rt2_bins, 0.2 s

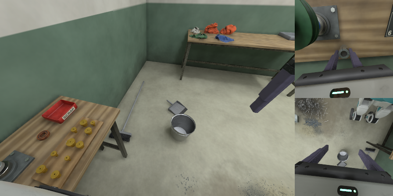R 400 -299 325, 0 0 -100, 0 100 0, 128. L 57 728 59, -1 10 -99, -100 -1 1, 43. Base. Camera 150 17 546, 70 15 -70, 21 -98 0

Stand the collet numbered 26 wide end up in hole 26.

0 128 128 128 128 128 128 0 128 128 147 128 128 128 189 128 128 128
